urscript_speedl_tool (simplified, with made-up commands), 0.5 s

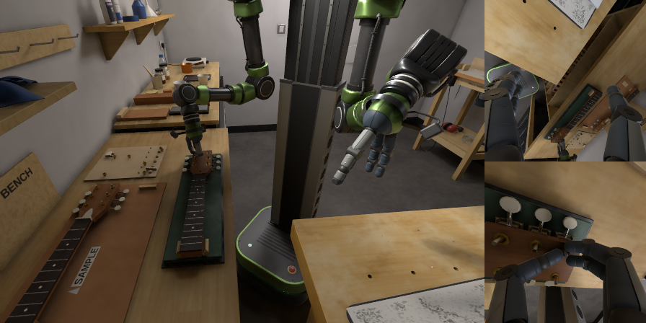R -199 508 820, -9 98 17, -46 -19 87, 2, tips 0 -11 129, 12 8 131, -12 8 131. L 226 283 378, -24 96 -17, -78 -29 -56, 126, tips 0 75 145, 12 -74 147, -12 -74 147. Base. Camera 557, -1 56 83, 100 2 0

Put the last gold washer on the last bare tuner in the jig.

right: speedl(in_tool([0.000, 0.000, 0.000, 0.00, 0.00, 0.00]), a=5)
right: rq_move(228)
right: set_thumb([0.000, -0.015, 0.001])
right: set_index([0.000, 0.012, 0.002])
right: set_middle([0.000, 0.013, 0.002])
left: speedl(in_tool([0.000, 0.000, 0.000, 0.00, 0.00, 0.00]), a=5)
left: rq_move(0)
left: set_thumb([0.000, 0.000, 0.000])
left: set_index([0.000, 0.000, 0.000])
left: set_middle([0.000, 0.000, 0.000])
set_base([0.000, 0.000, 0.000])
